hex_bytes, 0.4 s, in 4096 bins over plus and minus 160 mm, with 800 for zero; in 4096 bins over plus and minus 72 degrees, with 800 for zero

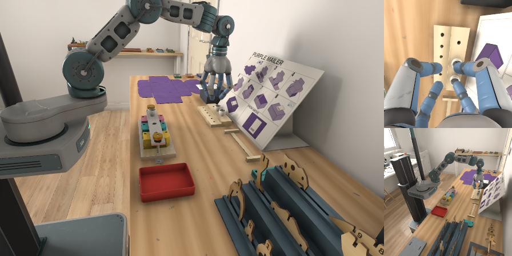R 111 283 864, 0 100 -1, 90 0 -44, 38, tips 0 -28 157, 28 0 157, 0 28 157, -28 0 157. Base. Camera 1186, 2 46 89, 100 -5 0

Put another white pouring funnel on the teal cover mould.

8B887697C8017FF7E6C3B800800800800800800800800800800800800800800800
